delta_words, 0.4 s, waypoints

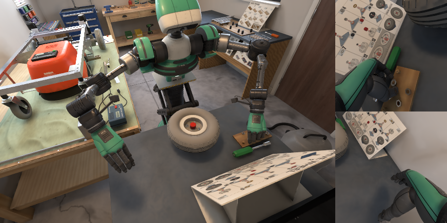R -202 496 305, 0 100 0, 74 0 -68, 95, tips 15 -8 124, 21 102 126, 4 102 125, -12 103 122, -27 100 104. L 363 663 474, 11 99 -10, 35 6 94, 13, tips 15 -27 124, 15 -66 125, 6 -44 74, -10 -40 66, -21 -39 59. Base. Camera 690, -5 69 73, 100 7 0

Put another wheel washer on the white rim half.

R right 0 open 1t500499500i500501499m500500500l500501499 L right 0 close 8t500494500i500506500m500500499r500500499l499500499 B500500500
